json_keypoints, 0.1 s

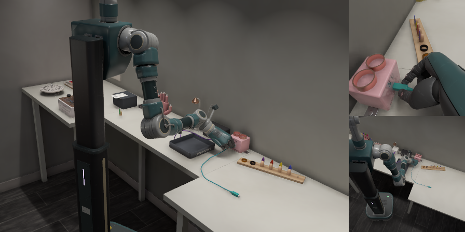R 382 -482 38, 59 -27 -76, -40 -91 1, 0, tips 15 37 124, 17 60 127, 7 45 63, -10 43 56, -22 42 51. Base. Camera -1117 -941 823, 82 43 -38, 48 -88 4
{"arm": {"points": [311.0, -449.7, 129.2, 386.3, -473.1, 38.2, 378.2, -491.6, 38.5], "thumb": [15.2, 37.3, 124.2], "index": [16.6, 59.7, 126.9], "middle": [6.6, 45.2, 62.9], "ring": [-10.4, 43.2, 55.8], "little": [-22.4, 42.2, 50.6]}, "base": [0.0, 0.0, 0.000]}

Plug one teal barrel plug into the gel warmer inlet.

{"arm": {"points": [310.1, -448.9, 129.6, 385.9, -471.6, 38.8, 377.6, -490.6, 39.0], "thumb": [15.2, 36.8, 124.0], "index": [16.3, 60.3, 126.5], "middle": [6.6, 45.2, 62.8], "ring": [-10.6, 43.0, 56.1], "little": [-21.4, 41.4, 51.3]}, "base": [-0.1, 0.0, 0.000]}
